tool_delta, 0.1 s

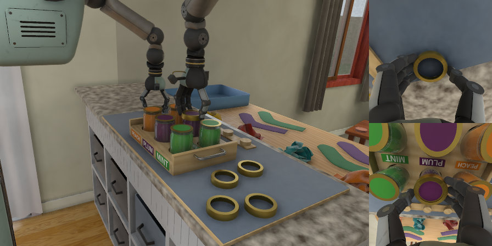R 39 274 881, 1 100 0, -65 0 76, 67, tips 0 -42 145, 23 36 147, 0 43 146, -23 36 146. L -120 369 1230, 0 100 0, -99 0 -12, 66, tips 0 42 145, 23 -35 146, 0 -41 147, -23 -35 147. Camera 399, 1 34 94, 100 -4 0

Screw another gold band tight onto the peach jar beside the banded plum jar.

R500500506500500505484t500531492i500489498m500483498r500488497 L500500500500500500485t500480497i500511498m500514498r500510498
